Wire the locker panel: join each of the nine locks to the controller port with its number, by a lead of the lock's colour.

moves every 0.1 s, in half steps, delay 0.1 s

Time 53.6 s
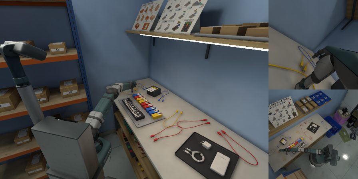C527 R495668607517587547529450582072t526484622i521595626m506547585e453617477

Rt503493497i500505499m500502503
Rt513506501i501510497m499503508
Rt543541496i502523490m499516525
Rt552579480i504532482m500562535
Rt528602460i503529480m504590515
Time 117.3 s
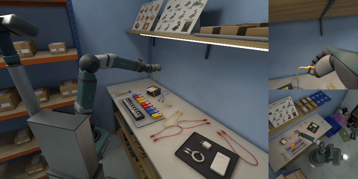C527 R540586514514560578598478499002t516533625i516556626m507545563e442540415

R420562522489484505500
R421566524489484505500
R420570522490484506500
R420570522490484506500
R420570522489484505500
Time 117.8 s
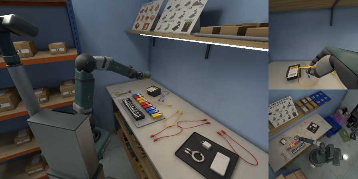C527 R520603518502567574598483513002t516533625i516556626m507545563e437540414

R420570522489484505500
R422570523489484505500
R426572521489484505500
R432576519489484505500
R436578519489486505500
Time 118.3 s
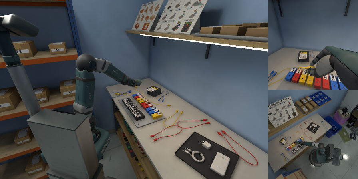C527 R499622523489574566595489529002t516533625i516556626m507545563e437540417

R444580516488486503500
R456578513488488503500
R474548507492494503500
hold
R497500499
